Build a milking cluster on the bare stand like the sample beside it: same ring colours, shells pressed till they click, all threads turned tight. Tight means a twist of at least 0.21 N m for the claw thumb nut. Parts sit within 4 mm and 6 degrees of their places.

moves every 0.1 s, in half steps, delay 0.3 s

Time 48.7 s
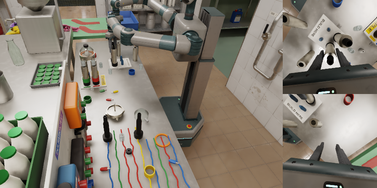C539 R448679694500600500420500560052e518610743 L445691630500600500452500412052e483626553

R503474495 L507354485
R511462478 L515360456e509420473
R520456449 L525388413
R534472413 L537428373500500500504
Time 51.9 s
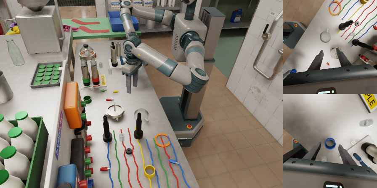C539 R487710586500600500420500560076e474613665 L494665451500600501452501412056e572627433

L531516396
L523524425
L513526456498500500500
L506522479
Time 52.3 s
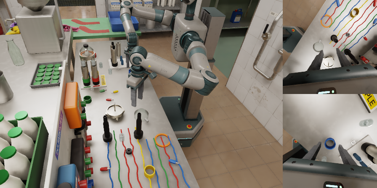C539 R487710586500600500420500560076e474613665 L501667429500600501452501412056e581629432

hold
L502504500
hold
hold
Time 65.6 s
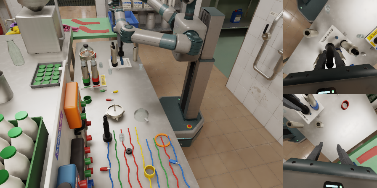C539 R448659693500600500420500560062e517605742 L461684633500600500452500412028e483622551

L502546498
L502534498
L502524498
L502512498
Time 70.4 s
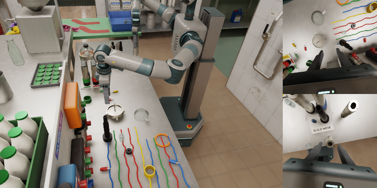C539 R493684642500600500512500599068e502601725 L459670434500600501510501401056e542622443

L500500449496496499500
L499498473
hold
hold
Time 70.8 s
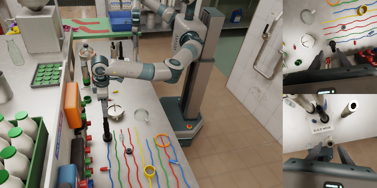C539 R493684642500600500512500599068e502601725 L459671419500600501515501401056e538621445

hold
hold
hold
hold
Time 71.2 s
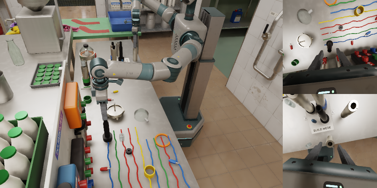C539 R493684642500600500512500599068e502601725 L459671417500600500515500401056e537620446

R501500504 L501496504
L501496506
R501500506
R501500504 L501496506
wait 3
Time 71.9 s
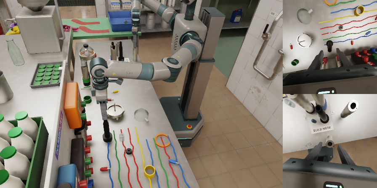C539 R493684642500600500512500599068e502601726 L459671417500600500515500401056e537620446

R502510502
R502524502e491510492
R502546502e487518493
R502562502e482530488
R502568500
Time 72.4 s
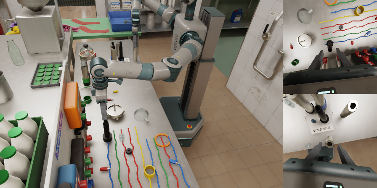C539 R493685642500600500512500599068e502602726 L459671417500600500515500401056e537620446

R504568501500500500500
R502558500
R504548503
R502536502
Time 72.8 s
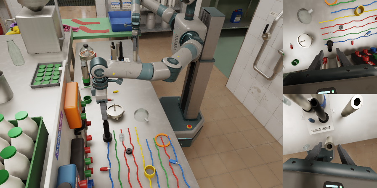C539 R493694642500600500512500599068e499607725 L459671418500600500515500401056e537620446

R502524502
R502514502
R502506502500500500462
hold
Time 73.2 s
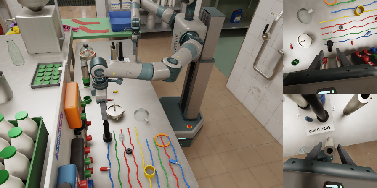C539 R493702642500600500512500599068e497611724 L459671418500600500515500401056e537620446

hold
hold
R502496502
R502482502
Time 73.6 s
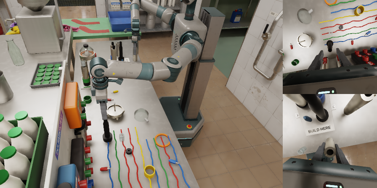C539 R493703642500600500512500599042e497612724 L459671417500600500515500401056e537620446

R502462500
R502426500e516454503
R500392500e526434505
R496358499e533418507
R492340498e538414503
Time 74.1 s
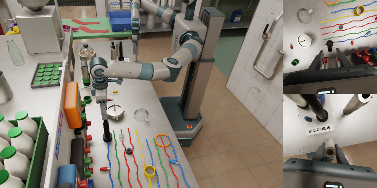C539 R493697642500600500512500599042e498609724 L458671418501600500515500401056e537620446

R479332494500498500500e533418496
R469340492500492500500e525428489
R467374491500466500500e511454486
R471416492500438500500e499478485
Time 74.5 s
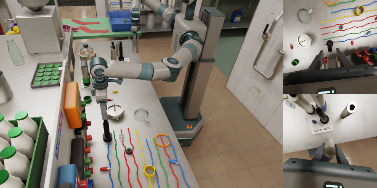C539 R491675642500600500512500599042e504596725 L459671418500600500515500401056e537620446

R476448495500416500500e490500488
R478464496500406500500e485510491
R478468496500402500500e484512491
R476470495500400502500e482514488
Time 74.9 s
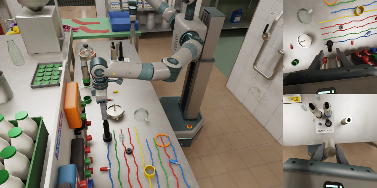C539 R486659640500600500485500599042e505590723 L459671417500600500515500401056e537620446

R474472495500400500500e480514486
R475476493500402500500e478518486
R473478493500402500500e478518486
R471480492498402500500e479518484
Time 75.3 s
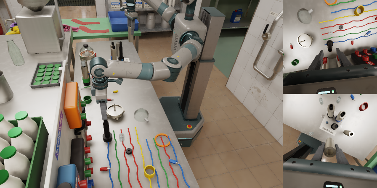C539 R482654639500600500431500572042e503592722 L459671418500600500515500401056e537620446

R469480494500402500500
R467480493500402500500
R465480493500402500500
R465480491500400500500
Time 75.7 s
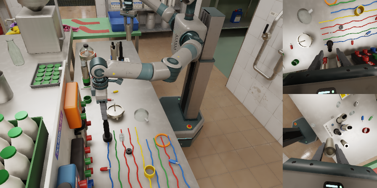C539 R477651638500600500404500527042e500595719 L459671418500600500515500401056e537620446

R465480491498400500500e476518477
R467482491500402502500e478514477
R474484495500404502500e482514480
R482488496500406502500e489504486
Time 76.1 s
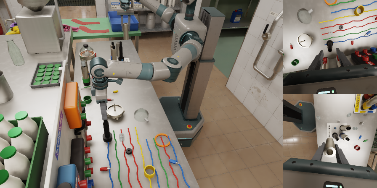C539 R471648636501600500404501472042e496598716 L458671418500600500515500401056e537620446

R486490497500412500500e496492489
R488494498500420500500e496494491
R484494497500434500500e492500488
R480496496500450500500
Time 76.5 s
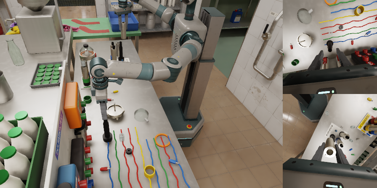C539 R467646635500600500426500433042e494599714 L459671418500600500515500401056e537620445

R474510495500468500500
R474524495
R482532496
R492528500
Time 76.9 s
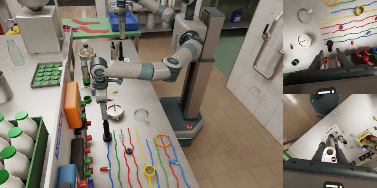C539 R464647634500600500451500413042e493599712 L459671417500600500515500401056e537620445

R498516502
hold
hold
hold
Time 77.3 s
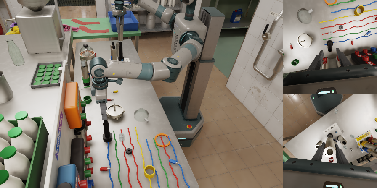C539 R462651634500600500453500412042e491602711 L458671418500600500515500401056e537620445

R502510500 L502514502
R500524500 L502534502
R500544500 L504564503
R500560502 L504586503
R502574502 L504596503
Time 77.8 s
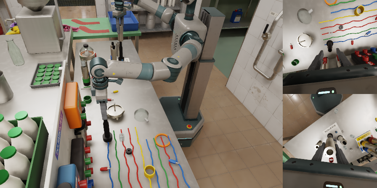C539 R462653633500600500453500412042e491603711 L458673418500600500515500401056e538621445

R504582503e494542509 L502594502
R504588503e494544509 L502580502
R502592502e493548507 L502566502
R504602503e491556504 L502548502
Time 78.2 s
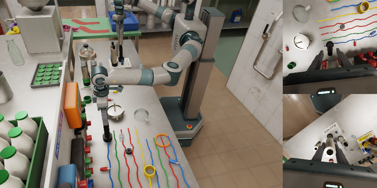C539 R461664633500600500452501412042e490609712 L459688417501600500515500401056e539628444

R502606502e493558507 L504534503
R504598503 L504518503
R504582503
R504562503 L502500502
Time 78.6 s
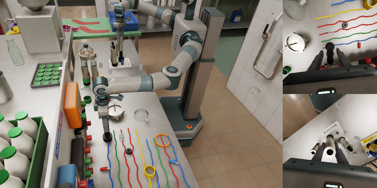C539 R461678633500600500452500412042e489617714 L458697417501600500515500401056e540632443

R502548500
R502538502
R502530502
R502530502
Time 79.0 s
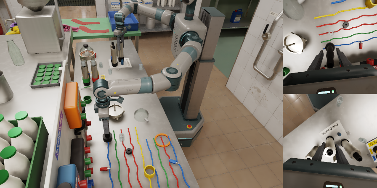C539 R461692633500600500452500412042e488623714 L459699418500600500515500401056e540632443

hold
hold
hold
hold
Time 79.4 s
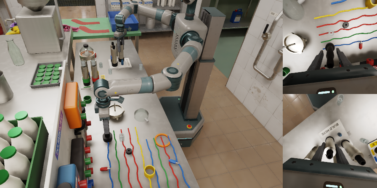C539 R462693633500600501452500412042e488624714 L459698418500600500515500401056e540632444

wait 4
L498498502
hold
hold
hold
R502514500
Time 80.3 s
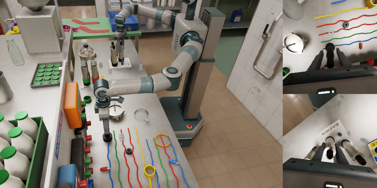C539 R461693634500600500452500412042e488624714 L459698418500600500515500401056e539632444

R502504500500498500510 L500498502500500500466
R502500500
hold
L504494501
R504490503 L506492501
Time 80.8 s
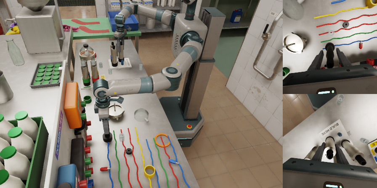C539 R461694633500600501453500412052e488625714 L458699417501600500515500401029e539633444

R502480502 L504480503500500502493
R502464502 L502462502500500502504
R502432502 L501428504e491470504
R502400502 L502398509e491456506
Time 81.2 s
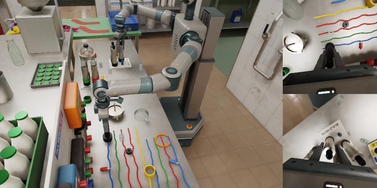C539 R461692633500600500453500412052e488624714 L459698417500600500515500401029e540632443

R502370509 L505370527e493444507
R504354521 L506358552
R511370559e537436532 L507370589
R515396599 L506392622500502498500
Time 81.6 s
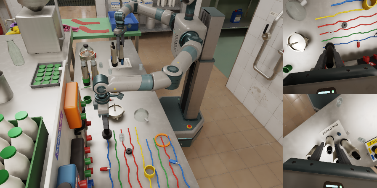C539 R461679634499600500453500412052e489616714 L458685418499600500515500401029e540626443

R520438636 L507428648500510498500
R523468660 L508458665500522498500
R524490668 L509484671502524498500e493496505
R524496668 L510500673502524498500
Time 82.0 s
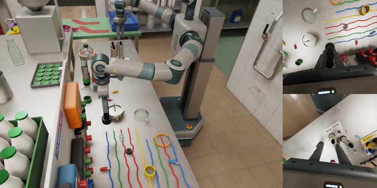C539 R463662643499600500453500412052e497609723 L459668431499600499515500401029e542620443

R524498658e598526591 L508506675502520500500
R521498641 L510508675502518500500
R517500611 L510508677502516498500
R513500580 L508508677502516498500e444492534
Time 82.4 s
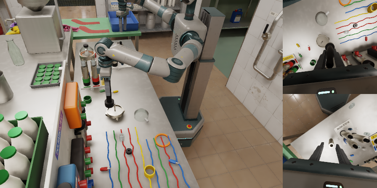C539 R466660672500600500453499412052e513613740 L460665461500600499501499400029e540619444

R509500549 L508508677502516498500
L508508675502516498500
L508506675502518498500
L508506675502518500500
